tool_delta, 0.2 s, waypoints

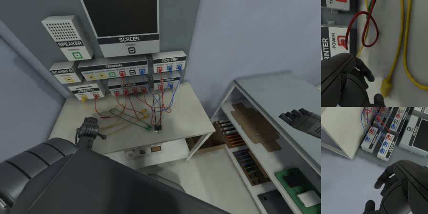R 494 341 221, 39 42 82, -90 0 43, 13, tips 15 22 90, 15 57 91, 6 36 62, -8 34 55, -18 33 50. L -427 589 303, -64 76 -2, 3 0 -100, 14, tips 14 -21 90, 14 -58 91, 6 -37 62, -8 -34 55, -18 -32 49. Base. Head 21 52. Camera 1459, 0 79 62, 100 0 0

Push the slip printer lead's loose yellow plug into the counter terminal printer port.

R500500500500500500501t500500500m500500500r500500500l500500500 L510501510499500499501t500500500i500500500m500500500r500500499l500500499 B500500500
